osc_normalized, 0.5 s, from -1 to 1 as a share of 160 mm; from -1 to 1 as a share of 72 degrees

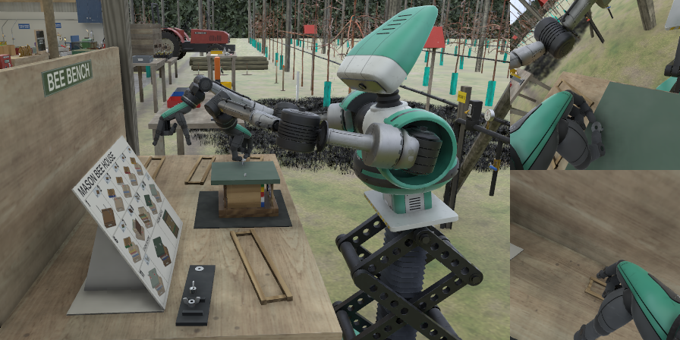R 709 -222 173, 0 25 -97, 100 -1 0, 69, tips 15 -11 123, 15 102 125, 6 43 75, -10 40 66, -21 39 60. L 475 -128 131, 0 1 -100, 55 83 1, 6, tips 17 -31 107, 18 -61 108, 6 -44 65, -10 -42 57, -21 -41 52. Base. Camera 500 1271 547, -4 -95 -30, -100 5 0

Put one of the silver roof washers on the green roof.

[0.000, 0.000, 0.000, 0.000, 0.000, 0.000, -0.42, 0.000, 0.000, 0.000, 0.000, 0.000, 0.000, 0.000, 0.000, 0.000, 0.000, 0.000, 0.000, 0.000, 0.000, 0.000, 0.000, 0.004, -0.026, 0.007, 0.003, 0.000, 1.00, 0.000, 0.000, 0.000, 0.000, 0.000, 0.000, 0.000, 0.000, 0.000, 0.000, 0.000, 0.000, 0.000, 0.000, 0.000, 0.000, 0.000, 0.000]
